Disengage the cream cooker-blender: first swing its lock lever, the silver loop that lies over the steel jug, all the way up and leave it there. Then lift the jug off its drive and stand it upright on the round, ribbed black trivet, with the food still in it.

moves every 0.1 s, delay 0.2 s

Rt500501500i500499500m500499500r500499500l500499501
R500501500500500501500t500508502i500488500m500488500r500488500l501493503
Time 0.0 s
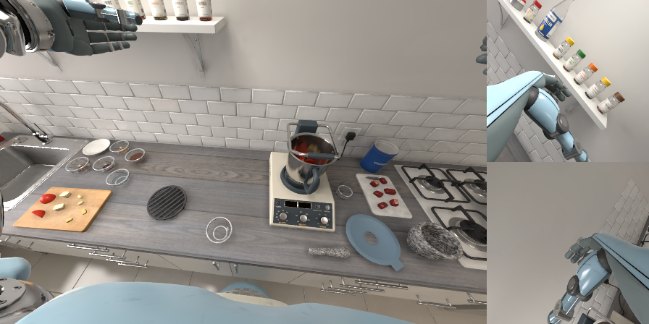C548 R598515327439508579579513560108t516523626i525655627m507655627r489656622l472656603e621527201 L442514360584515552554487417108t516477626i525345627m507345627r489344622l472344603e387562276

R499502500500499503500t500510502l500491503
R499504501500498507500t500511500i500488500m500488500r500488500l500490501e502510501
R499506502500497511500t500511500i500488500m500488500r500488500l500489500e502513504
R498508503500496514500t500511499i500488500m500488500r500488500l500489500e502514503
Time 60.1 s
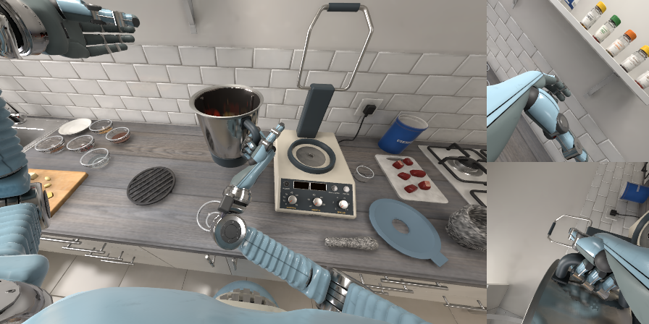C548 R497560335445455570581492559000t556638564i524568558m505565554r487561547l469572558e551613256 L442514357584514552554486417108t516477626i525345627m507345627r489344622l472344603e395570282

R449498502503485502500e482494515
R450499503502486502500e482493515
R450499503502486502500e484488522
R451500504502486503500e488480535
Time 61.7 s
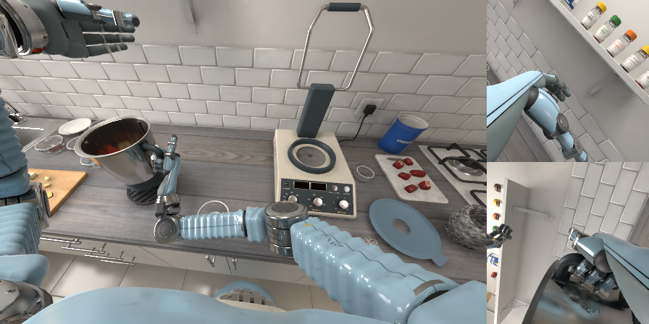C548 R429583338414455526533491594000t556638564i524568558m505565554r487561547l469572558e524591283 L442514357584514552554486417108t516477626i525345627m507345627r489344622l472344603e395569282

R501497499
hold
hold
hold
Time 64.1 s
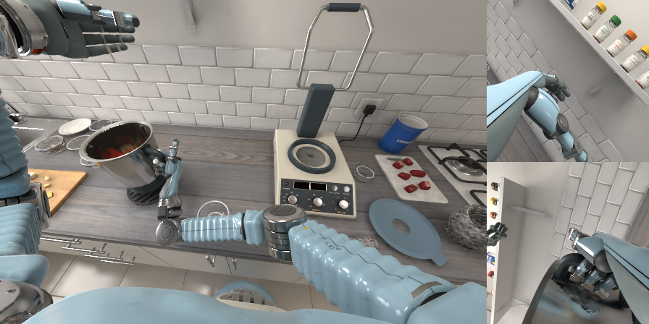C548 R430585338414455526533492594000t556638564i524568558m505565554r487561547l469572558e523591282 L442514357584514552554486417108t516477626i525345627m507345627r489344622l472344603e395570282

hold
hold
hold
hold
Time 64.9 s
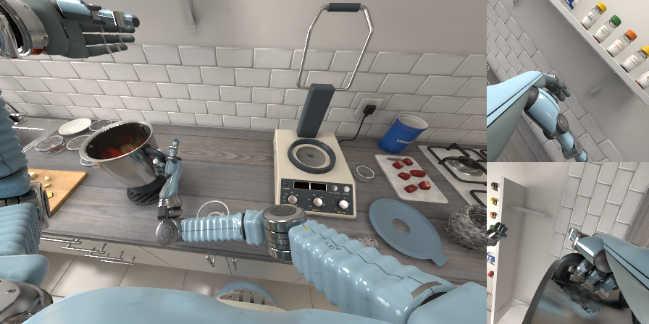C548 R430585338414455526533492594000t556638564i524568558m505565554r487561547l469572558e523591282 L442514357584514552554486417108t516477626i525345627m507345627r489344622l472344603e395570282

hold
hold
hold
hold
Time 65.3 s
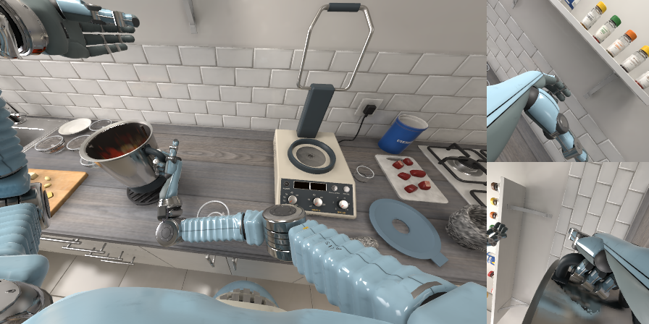C548 R430585338414455526533492594000t556638564i524568558m505565554r487561547l469572558e523591282 L442514357584514552554486417108t516477626i525345627m507345627r489344622l472344603e395570282

hold
hold
hold
hold
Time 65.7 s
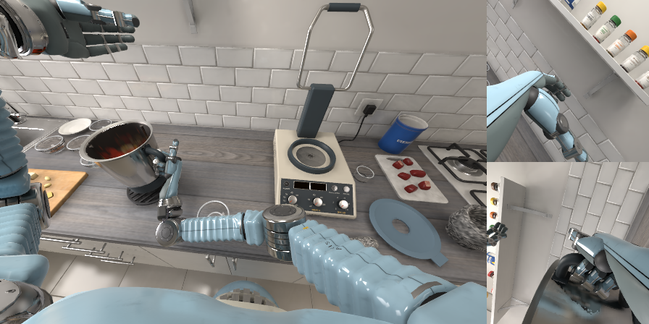C548 R430585338414455526533492594000t556638564i524568558m505565554r487561547l469572558e523591282 L442514357584514552554486417108t516477626i525345627m507345627r489344622l472344603e395570282

hold
hold
hold
hold
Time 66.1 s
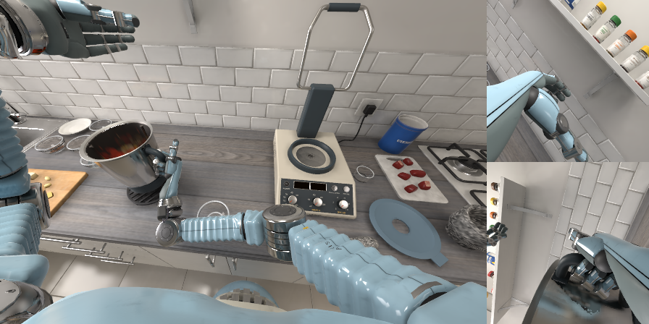C548 R430585338414455526533492594000t556638564i524568558m505565554r487561547l469572558e523591282 L442514357584514552554486417108t516477626i525345627m507345627r489344622l472344603e395570282

hold
hold
hold
hold
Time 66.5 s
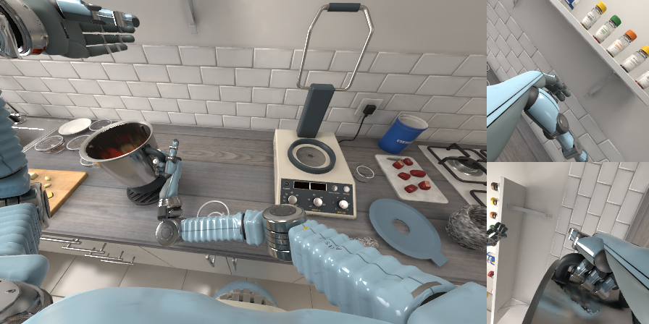C548 R430585338414455526533492594000t556638564i524568558m505565554r487561547l469572558e523591282 L442514357584514552554486417108t516477626i525345627m507345627r489344622l472344603e395570282

hold
hold
hold
hold
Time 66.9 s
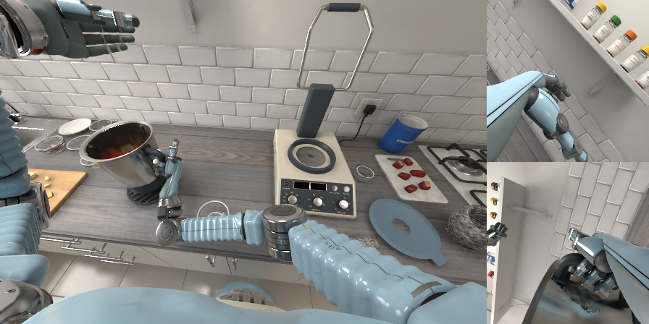C548 R430585338414455526533492594000t556638564i524568558m505565554r487561547l469572558e523591282 L442514357584514552554486417108t516477626i525345627m507345627r489344622l472344603e395570282

hold
hold
hold
hold
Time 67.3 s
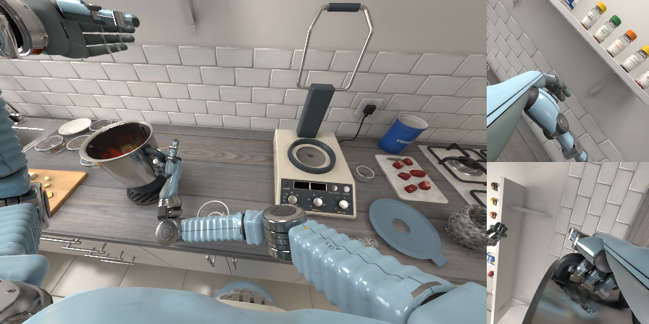C548 R430585338414455526533492594000t556638564i524568558m505565554r487561547l469572558e523591282 L442514357584514552554486417108t516477626i525345627m507345627r489344622l472344603e395570282

hold
hold
hold
hold
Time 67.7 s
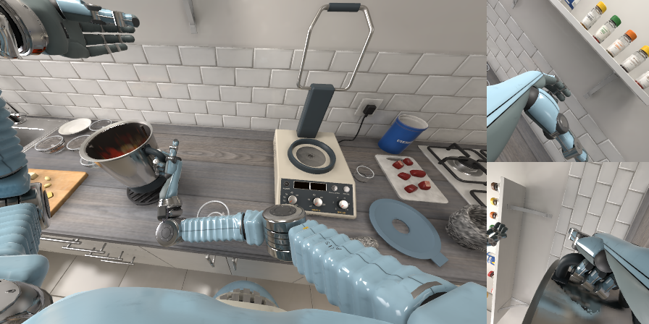C548 R430585338414455526533492594000t556638564i524568558m505565554r487561547l469572558e523591282 L442514357584514552554486417108t516477626i525345627m507345627r489344622l472344603e395570282

hold
hold
hold
hold
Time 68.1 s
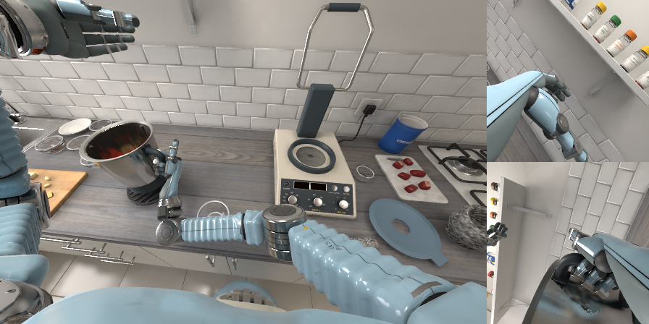C548 R430585338414455526533492594000t556638564i524568558m505565554r487561547l469572558e523591282 L442514357584514552554486417108t516477626i525345627m507345627r489344622l472344603e395570282

hold
hold
hold
hold
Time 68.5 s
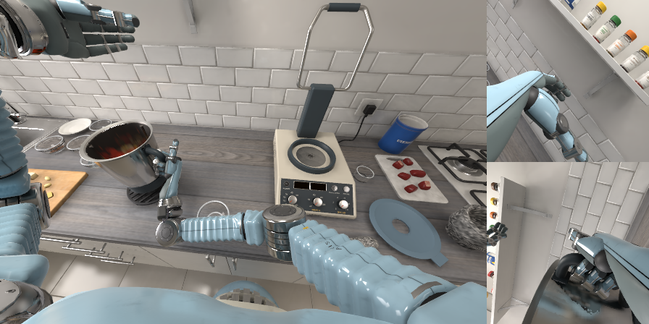C548 R430585338414455526533492594000t556638564i524568558m505565554r487561547l469572558e523591282 L442514357584514552554486417108t516477626i525345627m507345627r489344622l472344603e395570282

Re495494504
Re494489509
R500497499e493490507
R500501500501501503500
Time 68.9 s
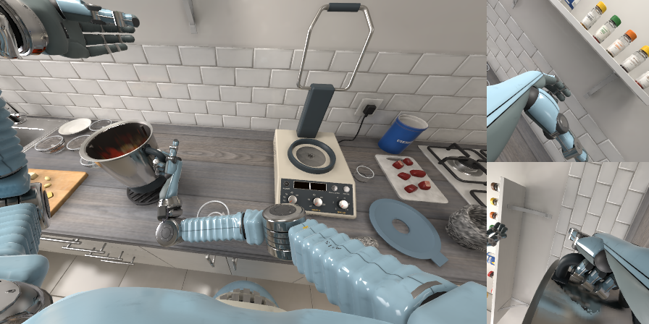C548 R430585338414455526533492594000t556638564i524568558m505565554r487561547l469572558e523589285 L442514357584514552554486417108t516477626i525345627m507345627r489344622l472344603e395570282

R500506499
R500510498501501503500e492509486
R501510499e491509486
R501508499501501503500e491504490
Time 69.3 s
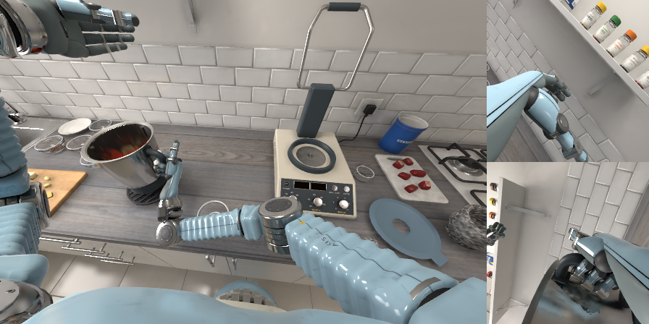C548 R429588338414456527534491594000t556638564i524568558m505565554r487561547l469572558e521590283 L442514357584514552554486417108t516477626i525345627m507345627r489344622l472344603e395569282

R500505498e492501494
R500503498501500503500e492499497
R501502499501500504500e493498498
Re495498498
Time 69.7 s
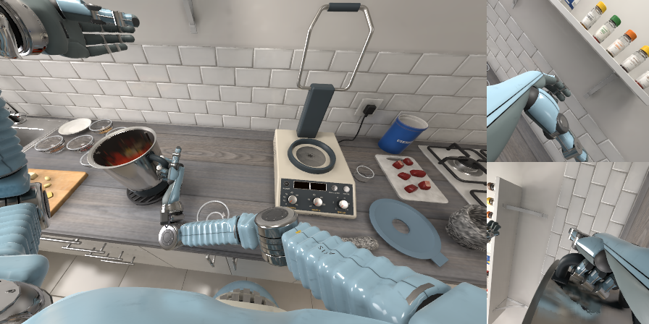C548 R429593338415455527535491593000t556638564i524568557m505565554r487561547l469572558e519591280 L442514357584514552554486417108t516477626i525345627m507345627r489344622l472344603e395570282

hold
hold
hold
R501503500499501498500m500501498r500501499
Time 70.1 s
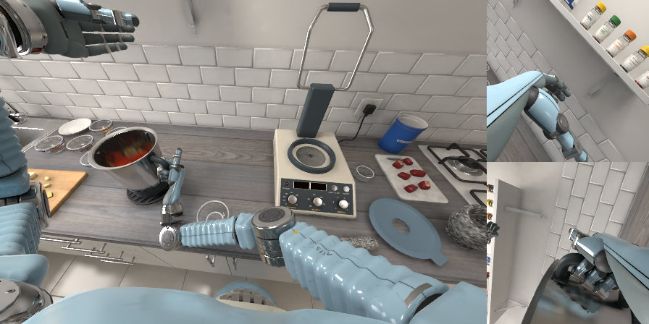C548 R429593338415454527535491593000t556638564i524568557m505565554r487561547l469572558e518591280 L442514357584514552554486417108t516477626i525345627m507345627r489344622l472344603e395569282

R501504500497502494500t503499501i500502506m500500506r500501509l500500503
R502505500495503491500t507497502i500507518m500510525r501508527l500500505e511507498
R503506501494503489500t509496503i499513525m500516530r501515532l500501510e513508498
R504506502494504488500i500554548m500548554r499553556l497532536
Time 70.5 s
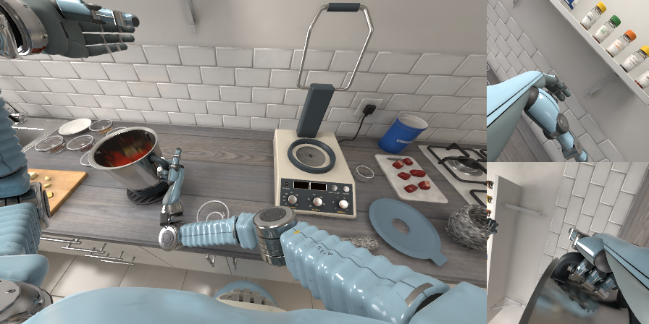C548 R429594338413460530536492593000t557637565i524568560m505565556r487562551l469572560e520592280 L442514357584514552554487417108t516477626i525345627m507345627r489344622l472344603e395570283

R505506503494504488500i501563539m500554545r498555544l495546535
R508503503496504491500i502551525m500540528r498545528l496537524
R510501502498503494500i501518503m500518506r499519505l498513503
R513500500499502497500t501500500i500496500m500510502r500504501l501496499
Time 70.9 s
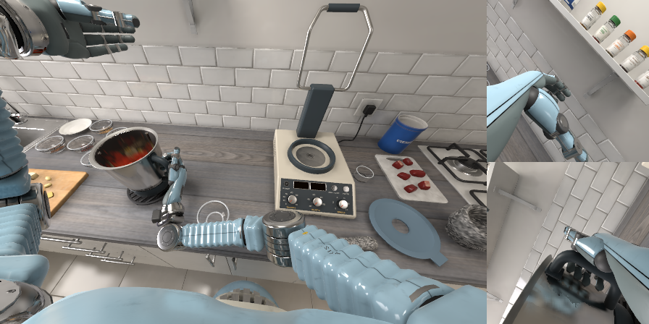C548 R430598340410479538540493591000t565634567i524622613m505613617r486611613l466605598e525594281 L442514357584514552554487417108t516477626i525345627m507345627r489344622l472344603e395570282

R518498498i499493499l501495499
R524495496500500500500i500495500e526502507
R529492493499500499500i500498500e532501509
R532485491499500498500e536500508
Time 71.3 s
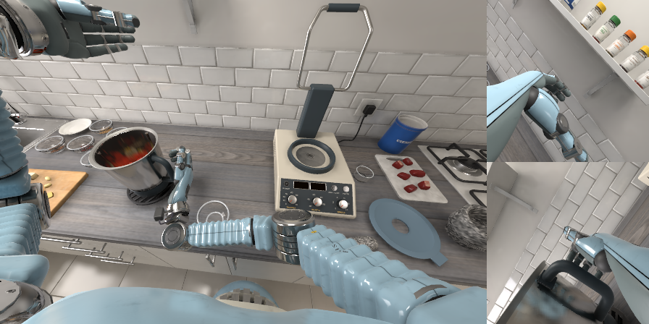C548 R437598340410483541542493590000t566634567i524625613m505628620r486621615l466606598e533595283 L442514357584514552554487417108t516477626i525345627m507345627r489344622l472344603e395570283

R532478490499500497500e536497508
R529471491499500497500e532493509
R524467493499500497500e526491509
R517471495500500498500e518491507
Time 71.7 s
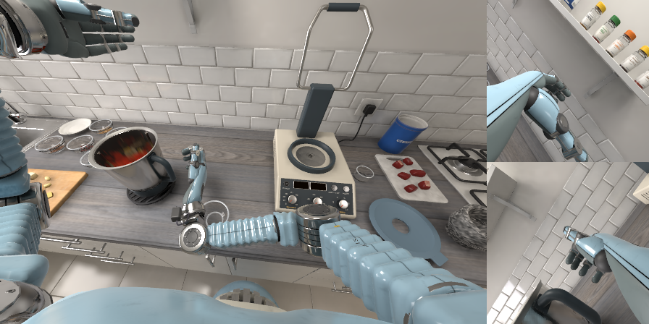C548 R451590336410488541542494590000t566634567i524624613m505629620r486621615l466606598e548594286 L442514357584514552554487417108t516477626i525345627m507345627r489344622l472344603e395570283

R511478496500500499500e511493505
R505488498
hold
hold
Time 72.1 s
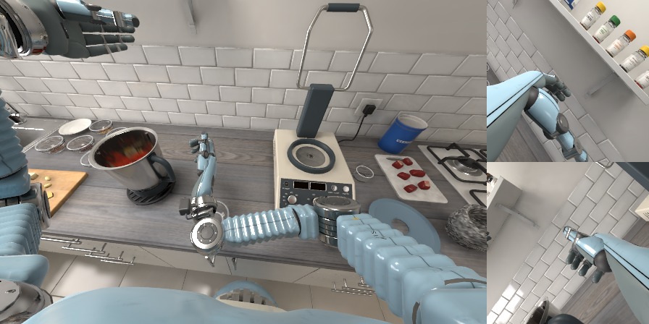C548 R457580334409492541542494591000t566634567i524624613m505629620r486621615l466606598e554591289 L442514357584514552554487417108t516477626i525345627m507345627r489344622l472344603e395570283

hold
hold
hold
hold
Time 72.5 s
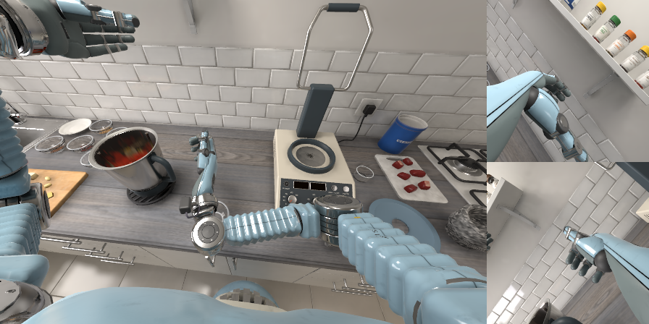C548 R458579334409491541542493591000t566634567i524624613m505629620r486621615l466606598e554591289 L442514357584514552554487417108t516477626i525345627m507345627r489344622l472344603e395570283

hold
hold
hold
hold
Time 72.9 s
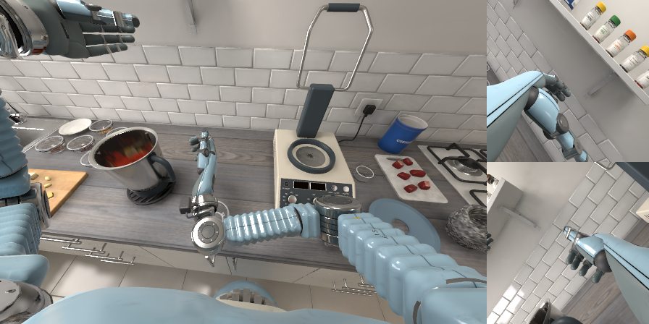C548 R458579334409491541542493591000t566634567i524624613m505629620r486621615l466606598e554591289 L442514357584514552554487417108t516477626i525345627m507345627r489344622l472344603e395570283

hold
hold
hold
hold
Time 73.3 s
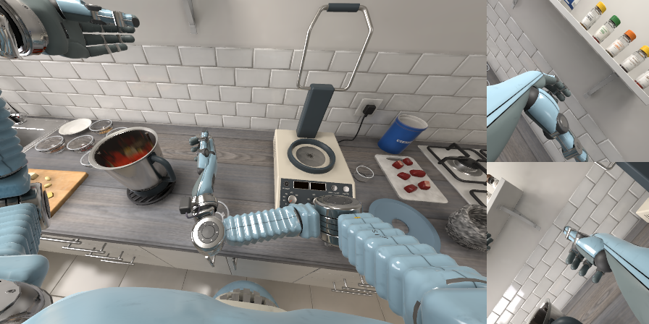C548 R458579334409491541542493591000t566634567i524624613m505629620r486621615l466606598e554591289 L442514357584514552554487417108t516477626i525345627m507345627r489344622l472344603e395570283

done
